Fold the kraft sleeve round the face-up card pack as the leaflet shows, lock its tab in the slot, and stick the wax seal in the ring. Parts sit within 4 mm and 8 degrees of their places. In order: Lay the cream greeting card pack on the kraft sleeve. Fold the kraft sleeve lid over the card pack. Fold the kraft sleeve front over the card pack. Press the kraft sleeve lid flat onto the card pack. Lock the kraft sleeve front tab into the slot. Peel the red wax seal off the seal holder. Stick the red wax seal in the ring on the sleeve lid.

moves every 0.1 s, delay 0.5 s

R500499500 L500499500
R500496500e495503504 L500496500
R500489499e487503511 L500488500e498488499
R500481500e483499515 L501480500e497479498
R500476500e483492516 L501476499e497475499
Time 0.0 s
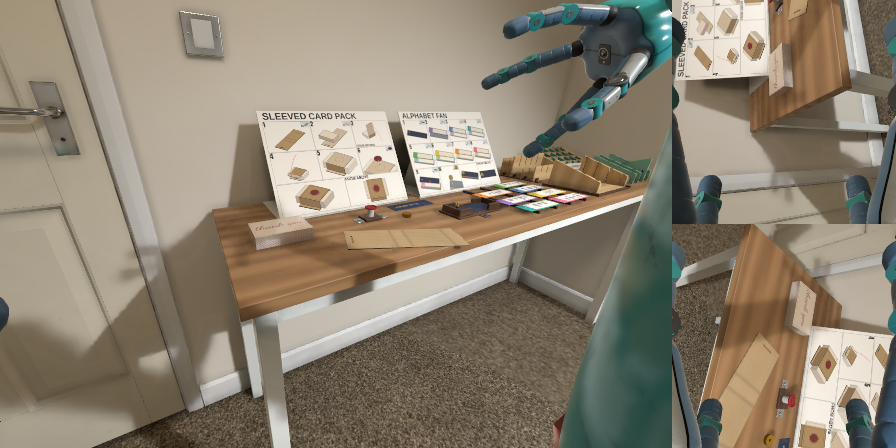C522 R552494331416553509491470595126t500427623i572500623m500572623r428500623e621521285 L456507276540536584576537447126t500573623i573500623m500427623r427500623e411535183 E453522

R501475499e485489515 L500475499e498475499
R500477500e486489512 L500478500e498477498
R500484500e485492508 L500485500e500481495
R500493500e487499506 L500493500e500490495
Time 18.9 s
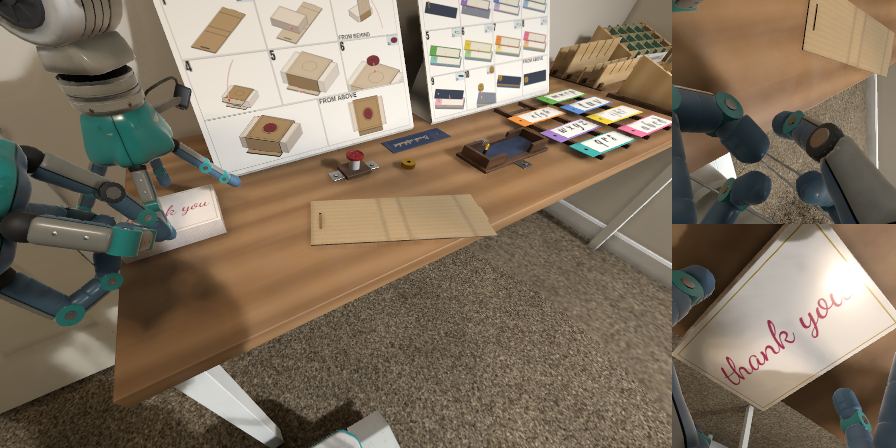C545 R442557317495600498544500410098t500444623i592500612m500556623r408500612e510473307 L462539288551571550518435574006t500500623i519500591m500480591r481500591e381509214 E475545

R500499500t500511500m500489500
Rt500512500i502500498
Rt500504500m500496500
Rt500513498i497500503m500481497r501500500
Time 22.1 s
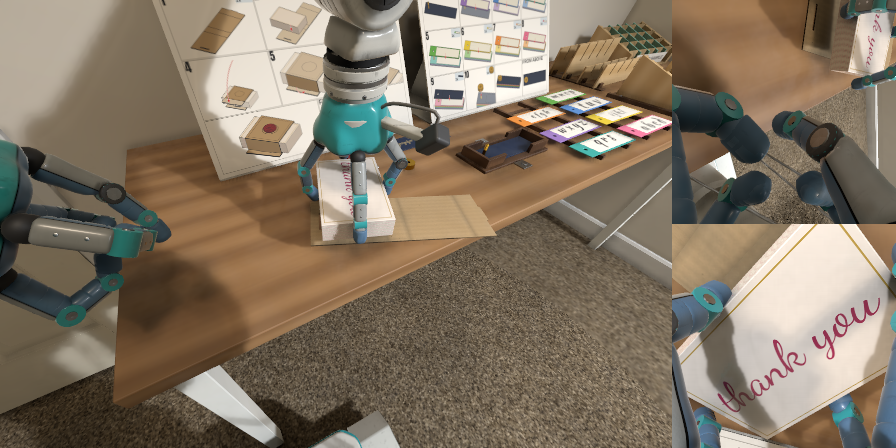C545 R504554320500600505400500491078t500454623i577500622m500546623r420500620e550444328 L462539288551571549518435574006t500500623i519500591m500480591r481500591e381509214 E475545

R500505503
R500505502500501500500
R501503500
R501502500
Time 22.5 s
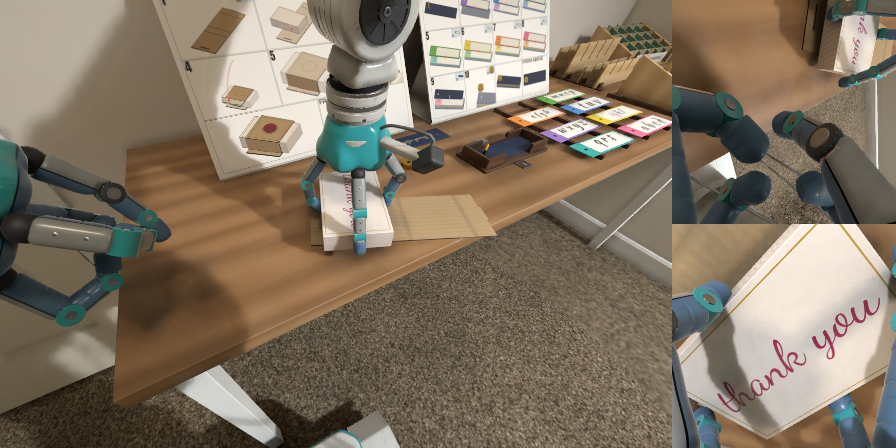C545 R504558320500600505400500492078t500454623i577500622m500546623r420500620e549449329 L462539288551571550518435574006t500500623i519500591m500480591r481500591e381510214 E475545

R500503500t500523495i499500500m500466491r497500498
Rt500508499i499500500m500488499r499500499
Rt500499500i501500500m500501500r499500500
Rt500498500i501500500m500502500r499500500
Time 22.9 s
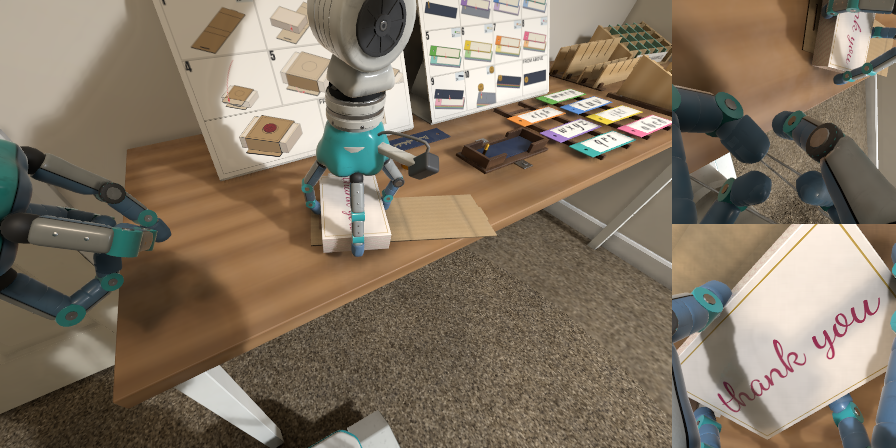C545 R504560321500600505400500493078t500454623i577500622m500546623r420500620e549451329 L462539288551571549518435574006t500500623i519500591m500480591r481500591e381510214 E475545

Rt500497500m500503500
Rt500497500m500504500
Rt500492500i509500495m500508500r494500496
Rt500494500i511500494r489500493
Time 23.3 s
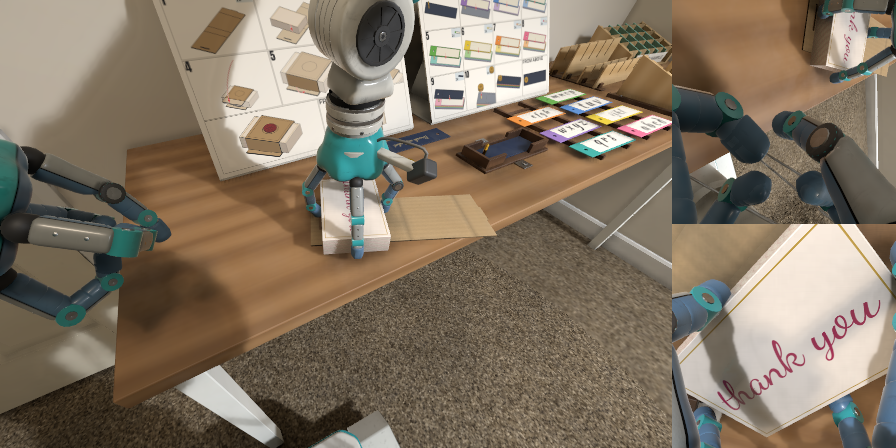C545 R504562322500600505400500493080t500453623i576500622m500546623r421500621e549452329 L462539288551571549518435574006t500500623i519500591m500480591r481500591e381510214 E475545

Ri511500493m500504500r490500493
Ri508500494r488500491
hold
Ri505500496
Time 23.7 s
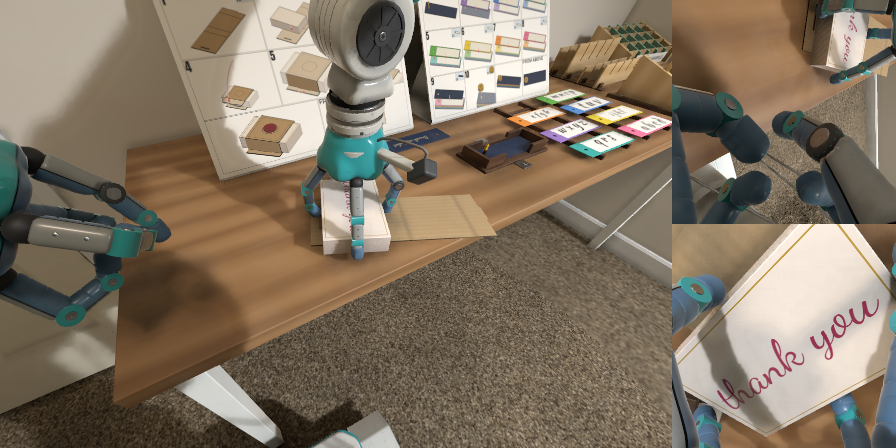C545 R504562322500600505400500493087t500449623i577500622m500550623r421500621e549452329 L462539288551571549518435574006t500500623i519500591m500480591r481500591e381510214 E475545

hold
R501496499
R502481499500498500500r497500497
R506467500500494500500t500501500i507500494m500499500r496500496
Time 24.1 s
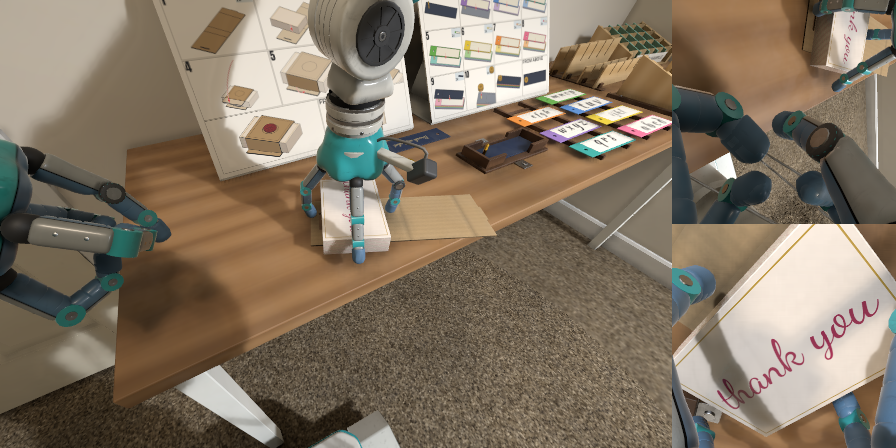C545 R504562322500600505400500493098t500444623i587500616m500555623r412500615e549452329 L462539288551571549518435574006t500500623i519500591m500480591r481500591e381510214 E475545

R518472501500480499500t500505500i506500495m500493500r497500497
R530485501499466499500t500503500i506500494m500498500r496500496e535490502 L503500501501501501500
R536494501498458499500t500506500i504500497m500493500r496500497e543500503 L516504510501502503500
R538498502498456498500t500501500i504500497m500499500e545504502 L530508519502504505500
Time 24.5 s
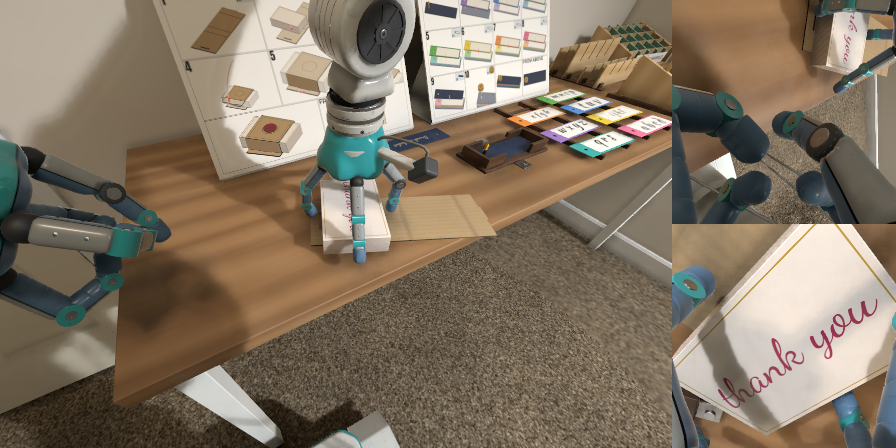C545 R504561321500600505400500493098t500444623i589500615m500555623r408500612e549452329 L462539288551571549518435574006t500500623i519500591m500480591r481500591e381510214 E475545

R538499502498456498500t500501500m500495500e543506499 L540512525502506506500
R537499501498456499500t500506500i499500500m500489499r501500500e542505496 L544514527502507507500
R537499501498456499500t500499500i501500499m500498500r499500499e542506494 L545514528503507508500
R537501502498457498500t500505500i501500499m500493500r501500500e540506492 L544513527503506507500
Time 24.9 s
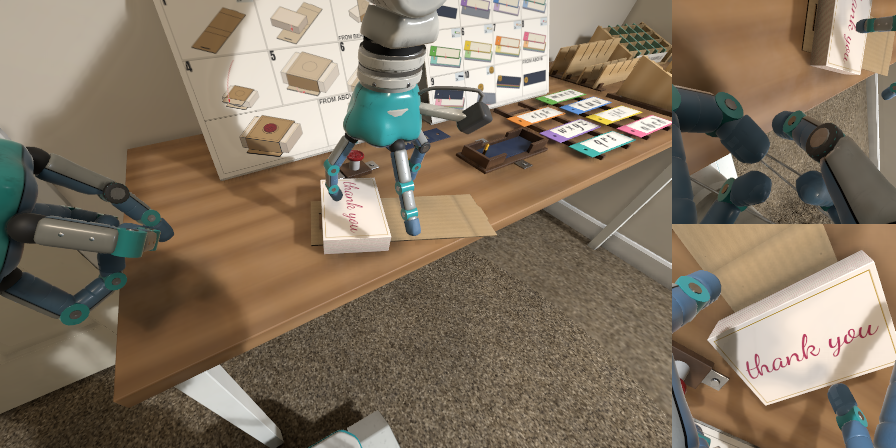C545 R514551322499600505409501457091t500447623i593500611m500552623r408500612e559443329 L463540288550571550520435573006t500500623i519500591m500480591r481500591e381510215 E475545

R533509501499461499500t500499500i503500497m500505500r498500498e531511493 L538515523502505505500
R527518500499468499500t500501500i503500497m500503500e521516496 L530516518501503504500
R515523500499482499500e506518501 L523514513
R505526500500494499500i502500498m500502500e497522504 L517514508
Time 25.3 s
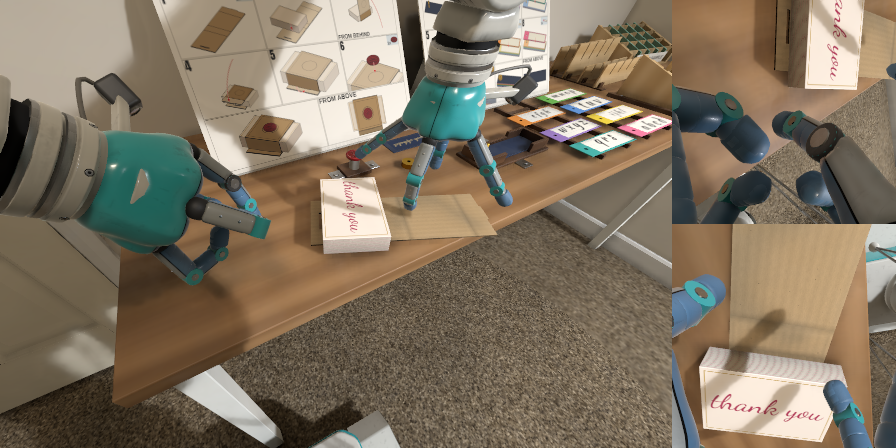C545 R530551323499600502455501411079t500452623i593500611m500544623r406500610e578445329 L480546300548574547532435569006t500500623i519500591m500480591r481500591e394514231 E475545

R500516500e494513504 L508508505
Ri502500498e499505501
Ri502500498
Ri504500496
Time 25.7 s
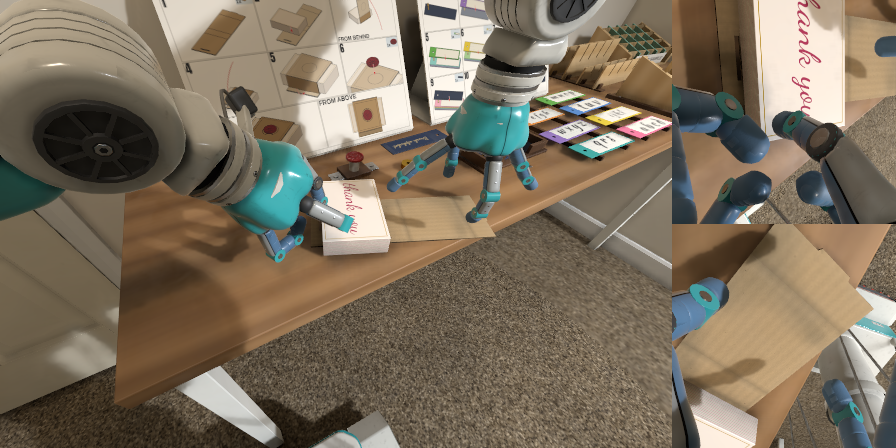C545 R543557324500600500506500400081t500452623i593500611m500546623r405500609e592450326 L495554310545577545542437565006t500500623i519500591m500480591r481500591e410515244 E475545

hold
hold
R500500499500500501500 L500499499
R500502499 L498501498500499500500
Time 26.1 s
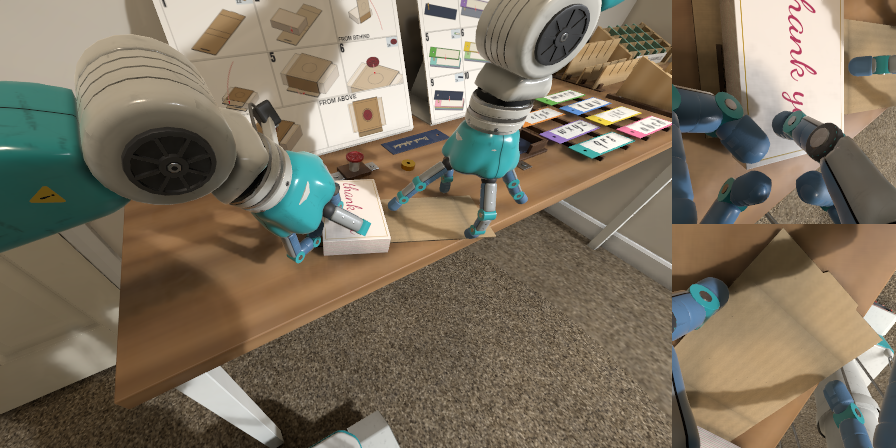C545 R543563324500600500508500400082t500452623i592500612m500547623r404500609e591456327 L499557312545577546542437565006t500500623i519500591m500480591r481500591e416516246 E475545

R500504500 L498503498
R499504500 L499503498500499499500
R500503499 L500503499
R500502499 L500502499
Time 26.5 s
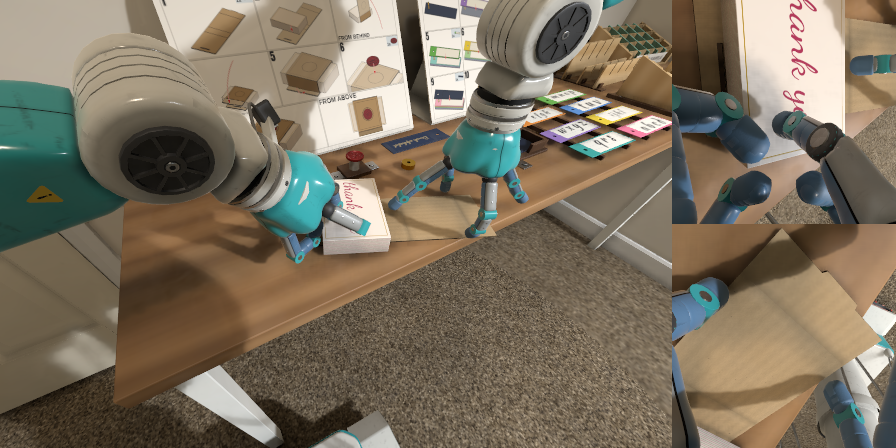C545 R543563324500600500508500400082t500452623i592500612m500547623r404500609e592456327 L499556312545577546541437565006t500500623i519500591m500480591r481500591e416516246 E475545

Rm500495500 L500501499
R501500499t500503500 L500501499
Rt500507500i503500498m500490500r501500501 L501502500
Ri501500499r502500502
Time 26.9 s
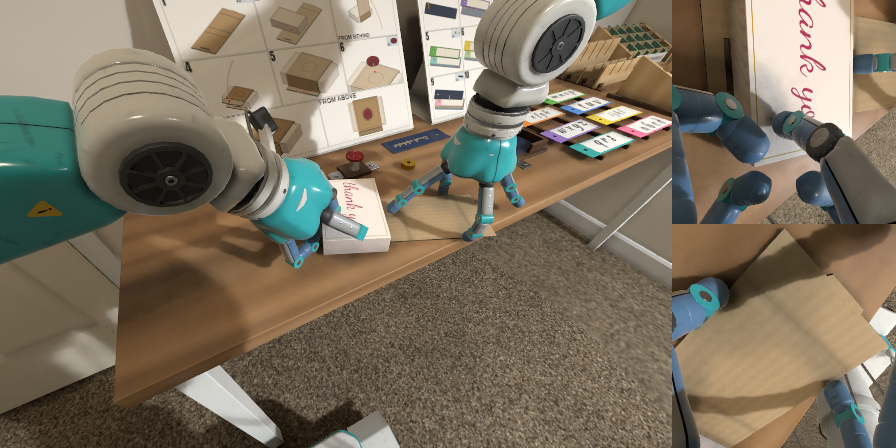C545 R543565325500600500508500400082t500452623i592500612m500547623r404500609e591457327 L498558311545576546540436566006t500500623i519500591m500480591r481500591e415517244 E475545

Rt500508499i499500500m500490499r503500503
Rt500509499i498500502m500488499r504500504
Rt500509499i495500504m500486498r505500504 Lt500499499
Rt500509499i495500504m500486498r505500504
Rt500510499i495500504m500485498r505500504
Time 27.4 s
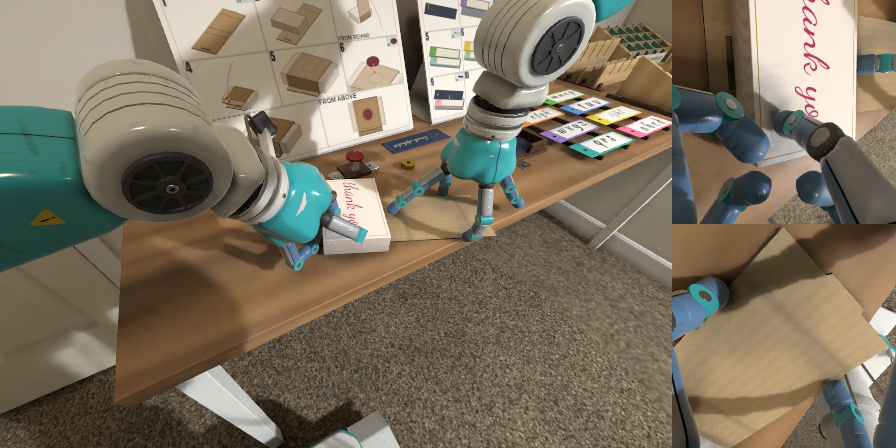C545 R543565324500600500508500400080t500452623i592500612m500546623r404500609e591458328 L498559311545576547540436566006t500500623i519500591m500480591r481500591e415517244 E475545

R501498501500499499500t500511499i496500503m500483498r506500504
R501492501499499498500t500512498i497500502m500482497
R499484501500500495500 Lt500499500
R496476500501500493500m500481496r504500502
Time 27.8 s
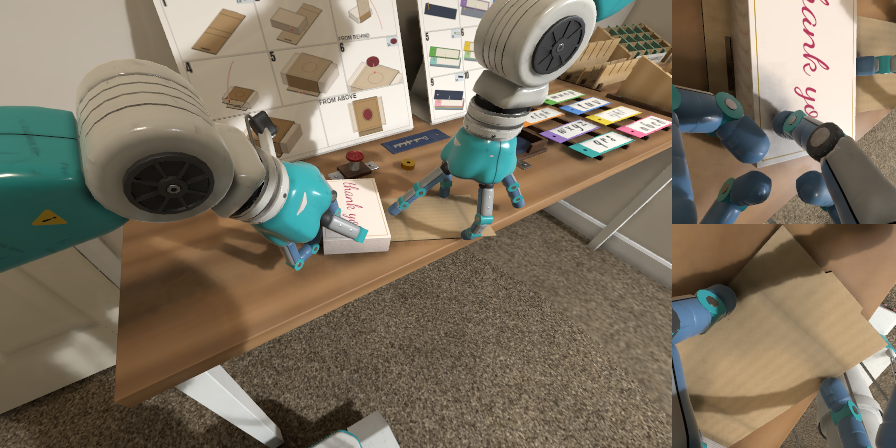C545 R543565324500600500508500400073t500457623i591500613m500543623r408500612e591457328 L498559311545576547540436566006t500500623i519500591m500480591r481500591e415517244 E475545

R491471500501500492500i498500501r505500503 L499501499
R486469499500500492500
R481470499500500491500i497500502r505500502 Lt500498499
R477472498501500491500
